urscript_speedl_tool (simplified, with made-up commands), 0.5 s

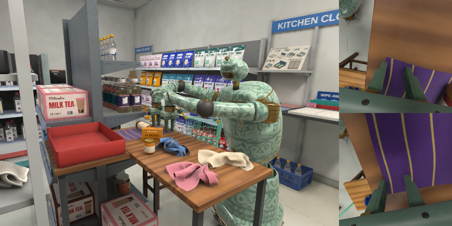R -86 360 1364, 0 100 0, -82 0 -58, 32. L 5 360 1233, 0 100 -1, -82 -1 -57, 32. Base. Camera 374, 0 20 98, 100 -2 0

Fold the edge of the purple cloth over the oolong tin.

right: speedl(in_tool([-0.002, 0.004, -0.004, 0.01, 0.01, 0.00]), a=5)
right: rq_move(206)
left: speedl(in_tool([0.000, 0.004, 0.001, -0.01, 0.01, 0.00]), a=5)
left: rq_move(204)
set_base([0.000, 0.000, 0.000])
